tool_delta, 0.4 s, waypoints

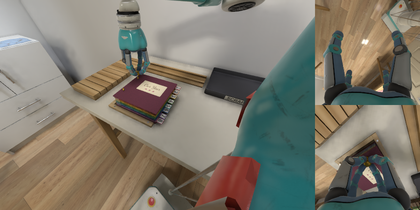R -73 187 350, 0 100 0, 95 0 -31, 14, tips 0 -12 123, 12 0 123, 0 15 122, -15 0 122. L -519 -99 -222, 0 100 -1, 71 1 71, 126, tips 0 73 123, 73 0 123, 0 -73 123, -73 0 123. Base. Head -45 46. Camera 248, 0 72 70, 100 0 0

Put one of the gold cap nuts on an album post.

R500500509500500500486t500504498i494501497m498491496r509501495 L500500500 B500500500 E501500
